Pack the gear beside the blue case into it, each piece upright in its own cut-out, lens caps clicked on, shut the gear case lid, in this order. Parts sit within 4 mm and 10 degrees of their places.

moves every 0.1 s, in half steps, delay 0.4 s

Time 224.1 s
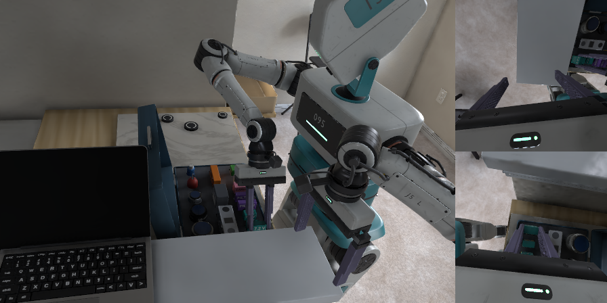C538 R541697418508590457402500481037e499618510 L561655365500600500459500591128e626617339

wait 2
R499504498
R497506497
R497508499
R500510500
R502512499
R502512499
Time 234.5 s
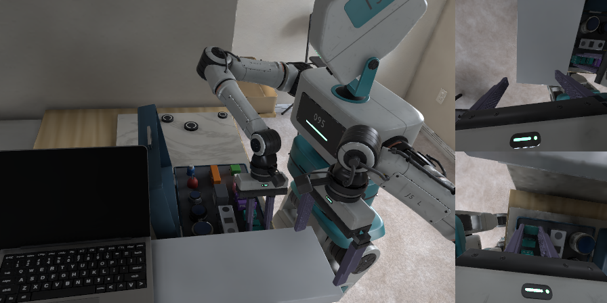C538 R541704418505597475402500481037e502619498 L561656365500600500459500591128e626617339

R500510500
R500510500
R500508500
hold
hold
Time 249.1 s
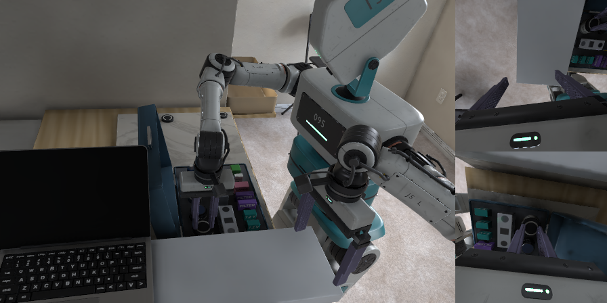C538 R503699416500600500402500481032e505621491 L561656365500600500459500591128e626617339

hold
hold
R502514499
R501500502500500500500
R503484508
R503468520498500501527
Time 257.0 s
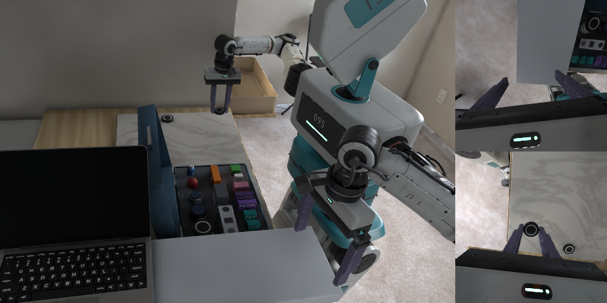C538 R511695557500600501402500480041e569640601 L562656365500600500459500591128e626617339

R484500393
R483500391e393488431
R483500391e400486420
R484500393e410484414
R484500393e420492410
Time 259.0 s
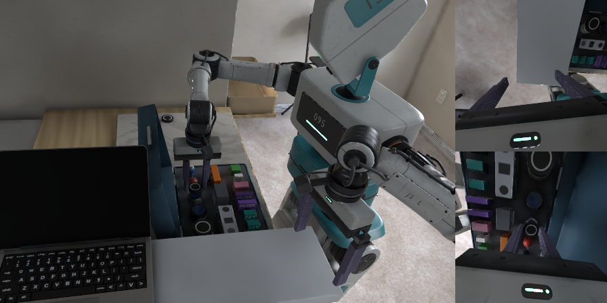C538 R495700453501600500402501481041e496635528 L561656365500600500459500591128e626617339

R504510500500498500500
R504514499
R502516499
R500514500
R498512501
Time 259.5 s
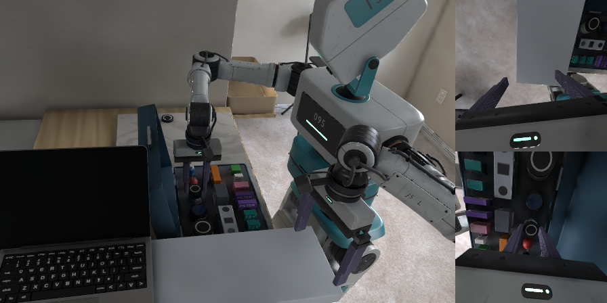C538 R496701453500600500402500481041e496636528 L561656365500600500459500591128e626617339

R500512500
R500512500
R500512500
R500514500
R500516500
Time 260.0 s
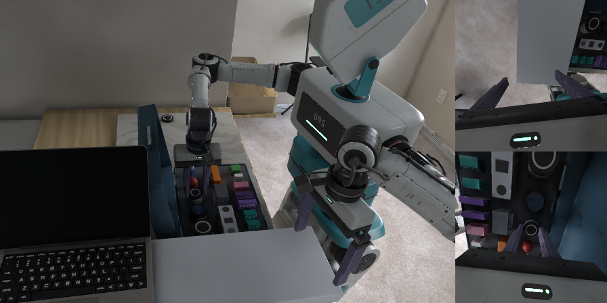C538 R496706453500600500402500480041e496638528 L561656365500600500459500591128e626617339

hold
hold
hold
R501506502
R501500502502500499510
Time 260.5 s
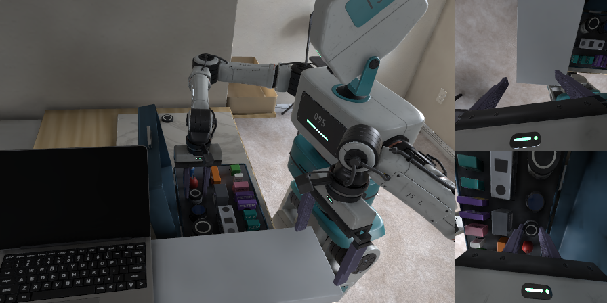C538 R496706453500600500402500480042e496638528 L562655365500600500459500591128e626617339

R500498500
R500498500500500500500
hold
hold
hold
R500498500
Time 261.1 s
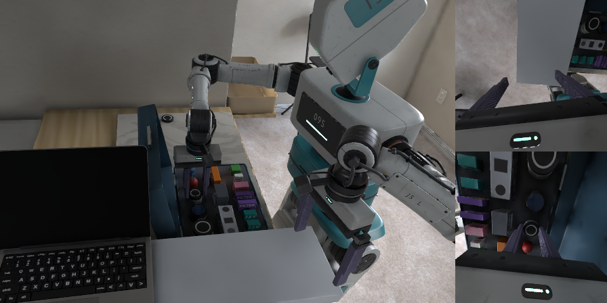C538 R496706453500600500402500480047e496638528 L561656365500600500459500591128e626617339

R500492500
R500484500
R500484500
R500490500
R500494500
hold
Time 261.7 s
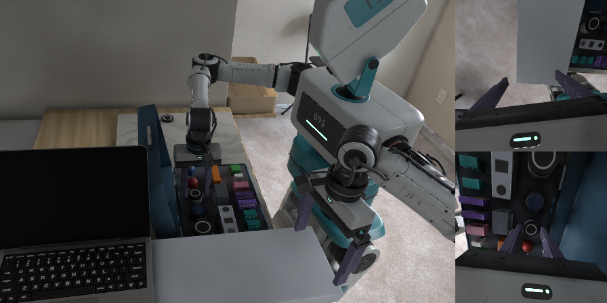C538 R496704453500600500402500480051e496637528 L561655365500600500459500591128e626617339

hold
R500500500500500500464
hold
hold
hold
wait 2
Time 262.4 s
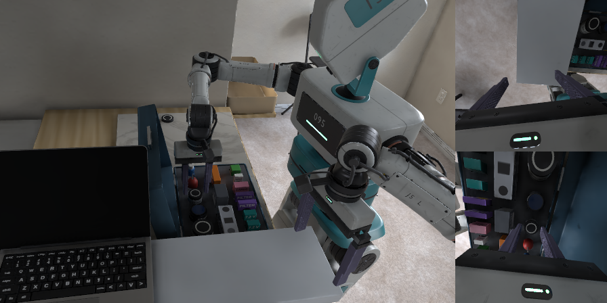C538 R496702453500600500402500480051e496636528 L561656365500600500459500591128e626617339

R500502500
R500506500
R500512500
R500518500
R500520500
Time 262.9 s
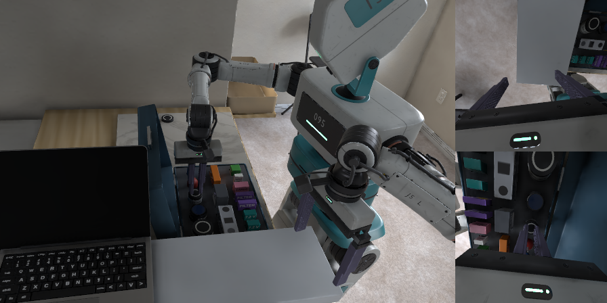C538 R496702453500600500402500480015e496636528 L561656365500600500459500591128e626617339

R500524500
R500528500
R500528500
hold
hold
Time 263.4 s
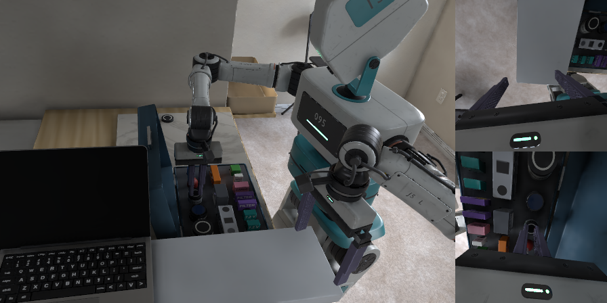C538 R496704453500600500402500480015e496637528 L562655365500600500459500591128e626617339

R500514500
R501498502
R499484509500500500500
R497470520498498501540
R494468547500496500540
R490474572500492500540e511482571
R488484588500488500540
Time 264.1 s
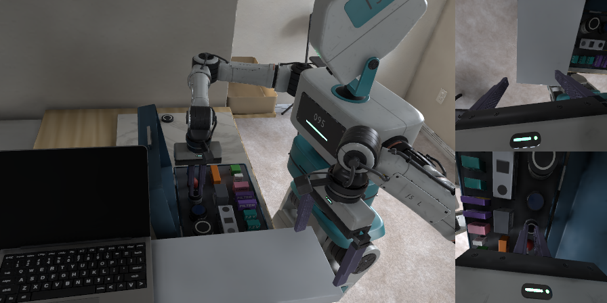C538 R496703454500600500402500480015e496637529 L561656365500600500459500591128e626617339

R486492599500488500530
R487496603502488499500
R487500603502488499500
R485500604502488499500
R485500604502488499500
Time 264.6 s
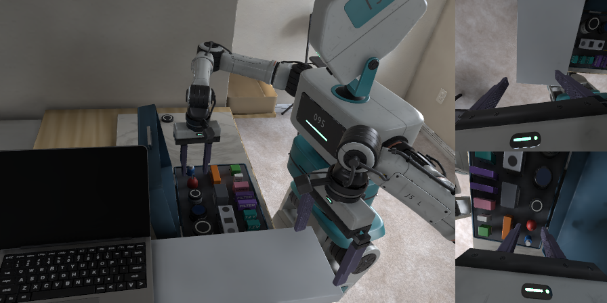C538 R493697471500600499404499473056e498634544 L561656365500600500459500591128e626617339

R484502602502488499500
R482504602502488499500
R480504601502488499500
R480506601500488500500
R475510601500488500500
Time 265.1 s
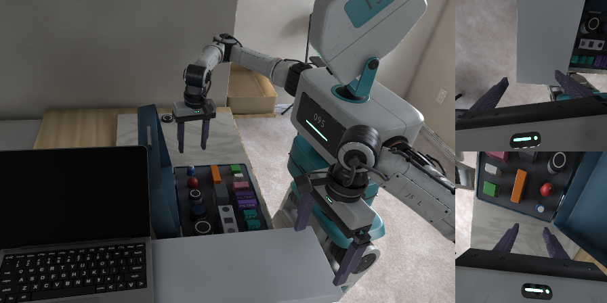C538 R489696503500600500408500461066e514636574 L561655365500600500459500591128e626617339

R473512600502488499500
R470514598502488499500
R465518596503488501500
R460522594501488502500
R459526592500488500500
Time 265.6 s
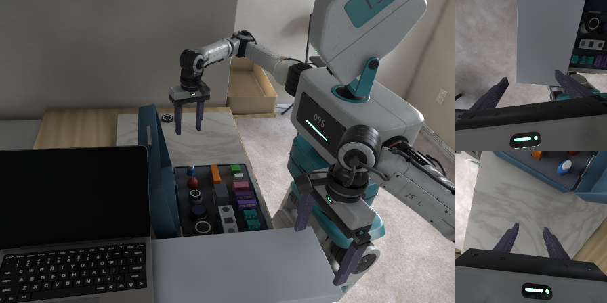C538 R484698528500600499412500452066e528637587 L562655365500600500459500591128e626617339

R454530588503488501500
R451532582503488501500
R451532576501488502500
R455530570501488502500
R464524558503492501500
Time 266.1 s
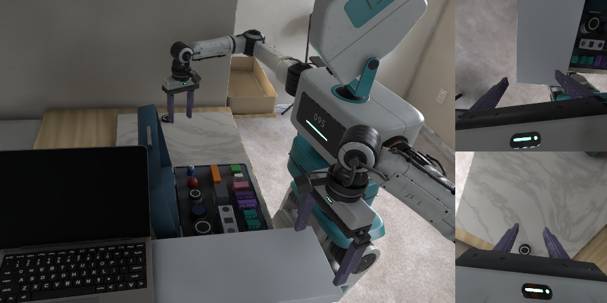C538 R472705557500600500419500441066e538638593 L561655365500600500459500591128e626617339

R470520545503494501500
R478516532
R484512521
R491504510
hold
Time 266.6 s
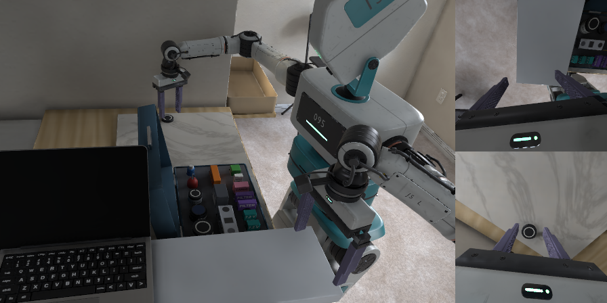C538 R461712575500600500425500434066e534639591 L561655365500600500459500591128e626617339

R500500500
hold
R502502499
R502510499
R502518499497502499500
R499526498
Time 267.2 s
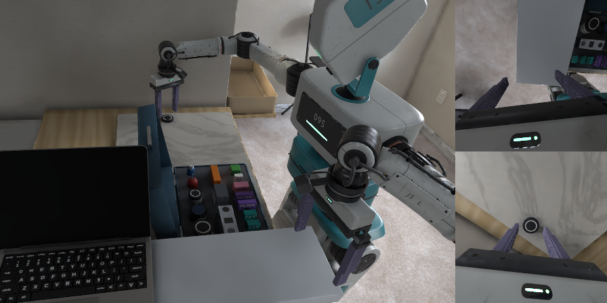C538 R459714578500600501425500434066e533639590 L561656365500600500459500591128e626617339

R499528498
R502522499
R503512501
R500506500
hold
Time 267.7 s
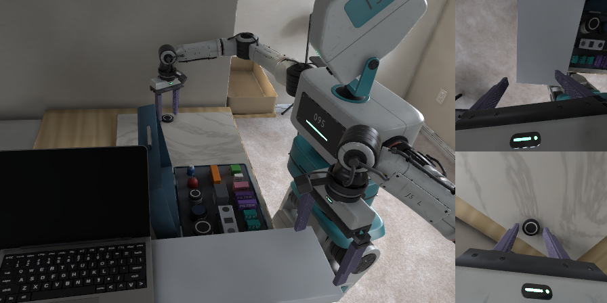C538 R459719577500600499425500434066e532640590 L561656365500600500459500591128e626617339

hold
R500498500500500500460
R501498502500500500460
R500500500500500500460
hold
hold
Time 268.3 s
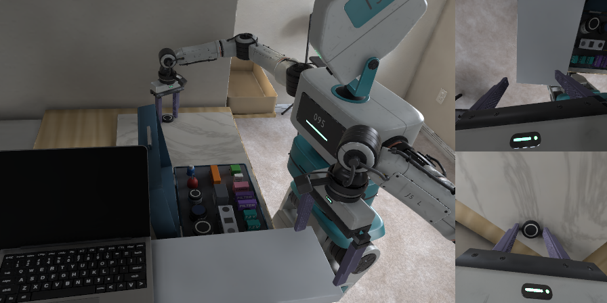C538 R459721577500600499424500434066e532640590 L561656365500600500459500591128e626617339

R500500500500500500460
R500500500500500500490
R500500500500500500490
R500500500500500500490
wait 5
R500482500
R502460495
R509442479
R516434462
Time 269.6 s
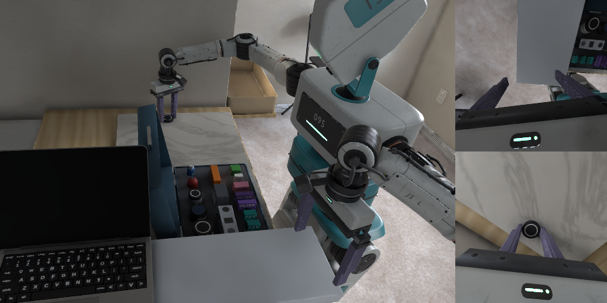C538 R459721577500600499424500434049e532640590 L561656365500600500459500591128e626617339

R523436442
R530444425500500500500
R535456415
R536466408
R537478405
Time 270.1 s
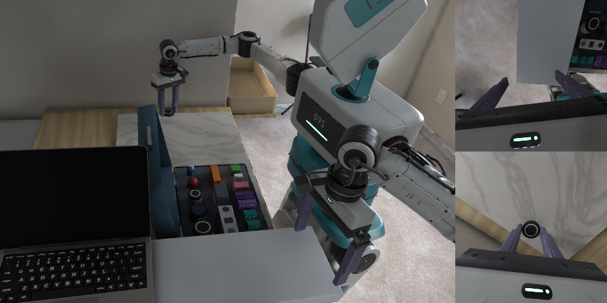C538 R461709573500600500425500434049e534639591 L561656365500600500459500591128e626617339

R537484405
R539488404
R539490403
R537494403e461498474
R537494403e453498466
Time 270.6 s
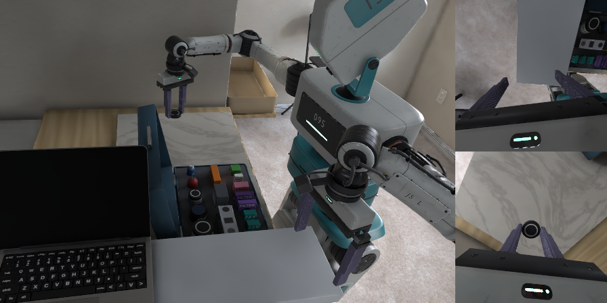C538 R471698547499600500424500435049e532638590 L561656365500600500459500591128e626617339

R536494401e449498459
R536496401e448498453
R534494402
R532496403
R530498402
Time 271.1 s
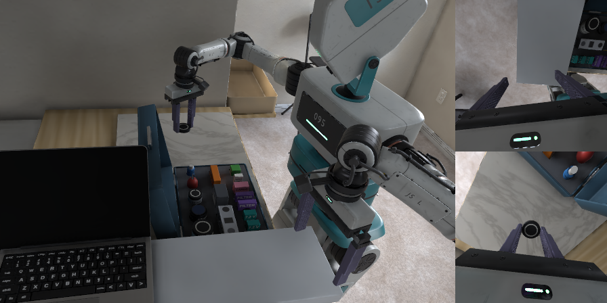C538 R481695523500600500424500434049e523638584 L561656365500600500459500591128e626617339

R529498400
R526500399
R525500399
R520502399e463494405
R518504398e471494404
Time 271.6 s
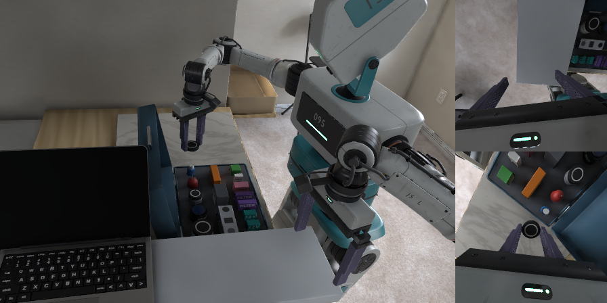C538 R490694495500600500424500434049e509638567 L561655365500600500459500591128e626617339

R513506397e480494401
R511508398e486498399
R510508405
R509510416
R506510430
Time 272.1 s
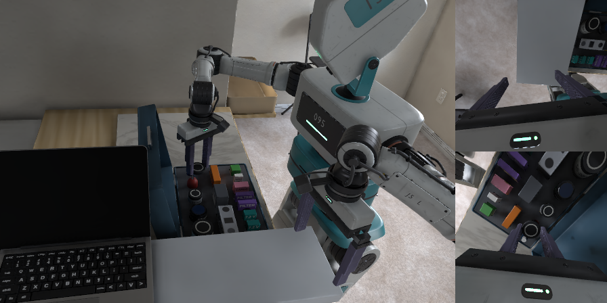C538 R497695464500600500424501434049e496637535 L561656365500600500459500591128e626617339

R504510443
R504510458
R503510473501498502500
R500506487
hold
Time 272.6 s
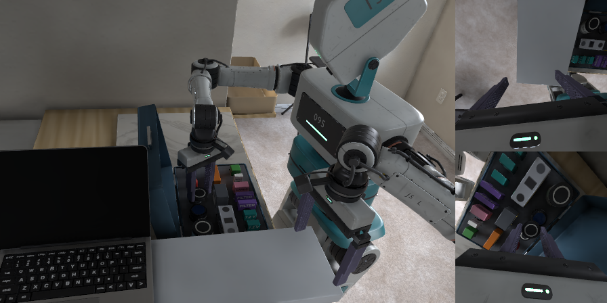C538 R499697442500600500424500434049e496638517 L561656365500600500459500591128e626617339

hold
R501500502
hold
R500506500499502498500
R499510498
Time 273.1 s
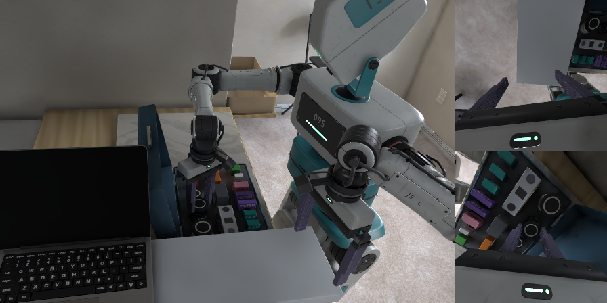C538 R499699436499600501425500434049e497638510 L561656365500600500459500591128e626617339

R500514500
R502516499
R500516500
R500512500
R500512500
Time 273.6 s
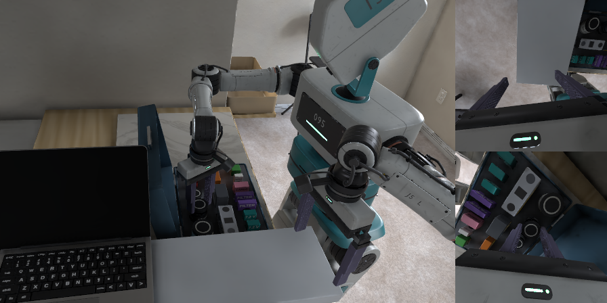C538 R499700436500600500424500435049e497639510 L561656365500600500459500591128e626617339

R500512500
R500512500
R500516500499500498500
hold
R500516500500500500500
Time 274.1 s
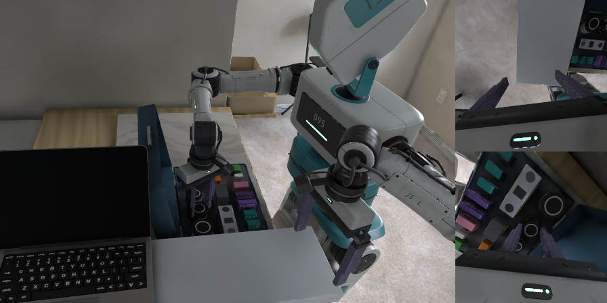C538 R499704436500600500424500434049e497641511 L562655365500600500459500591128e626617339

hold
hold
R501508502
R501500502502500499510
hold
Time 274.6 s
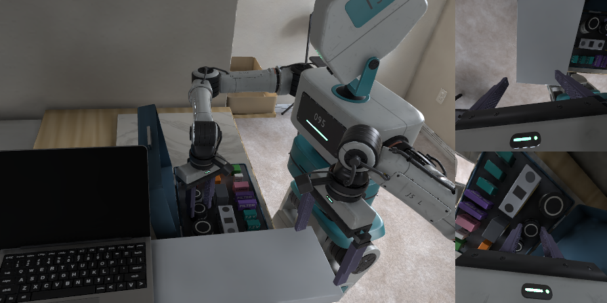C538 R499704436500600499424500434049e497641511 L562655365500600500459500591128e626617339

R502500499500500500500
hold
R500498500
hold
hold
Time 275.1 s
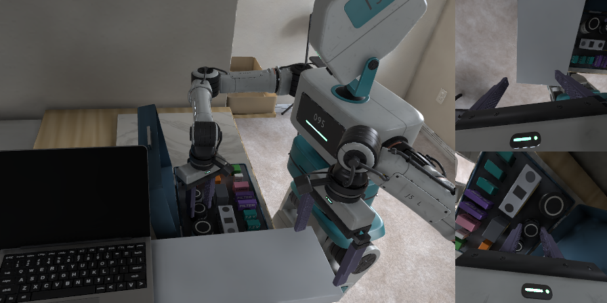C538 R499704436500600500424500435052e497641511 L561656365500600500459500591128e626617339

R500492500
R500484500
R498484501
R498490501
hold
R500498500
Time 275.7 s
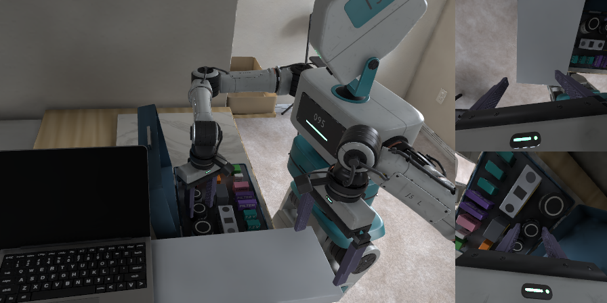C538 R500702436500600500424500435059e497640511 L561655365500600500459500591128e626617339

R500498500500500500464
hold
hold
hold
hold
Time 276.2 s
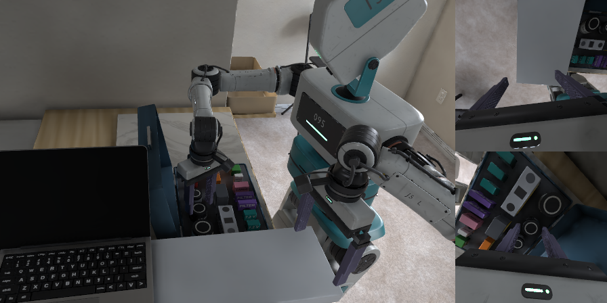C538 R499700436500600500424500435059e497639511 L561656365500600500459500591128e626617339

hold
R500502500
R500508500
R500512500
R500516500
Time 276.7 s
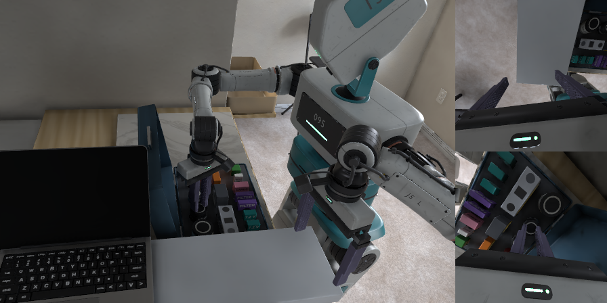C538 R499700436500600500424500435023e497639511 L561656365500600500459500591128e626617339

R500520500
R500526500
R500530500
hold
hold
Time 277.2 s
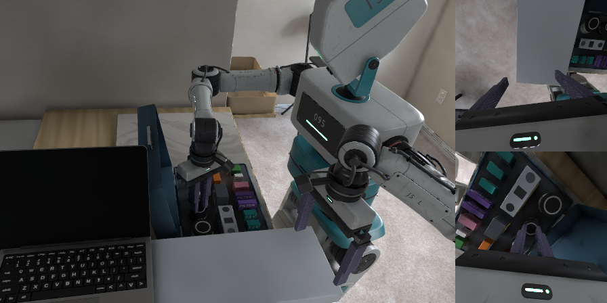C538 R499702436500600499424499435023e497640511 L562655365500600500459500591128e626617339

R500514500
R503500501499502498500
R506482500498504501500
R511464500498508501500
R521452499500520500500
R529448498500530500540
